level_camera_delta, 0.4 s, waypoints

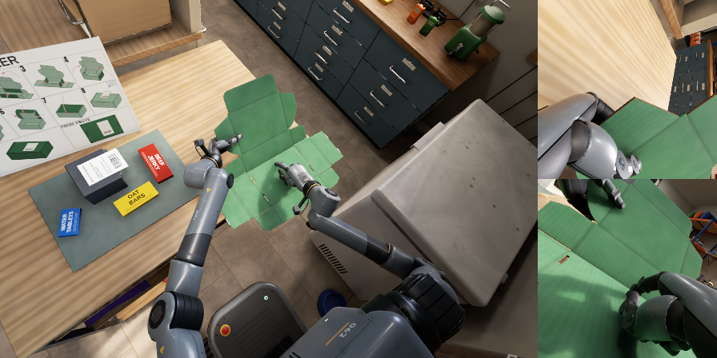R 233 854 404, -17 94 30, -42 -34 84, 0, tips 35 78 94, 29 107 121, 6 40 65, -13 37 59. L 36 744 494, 79 0 61, 44 -69 -58, 5, tips 17 -34 124, 25 -59 124, 6 -53 125, -13 -56 121. Base. Camera 1645, 18 89 41, 98 -20 0

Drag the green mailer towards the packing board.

R513466490498500499500t500500500i500500500m500500501r500500501 L498500498500500500497t500500499i500507500m500501500r500504500 B500500500
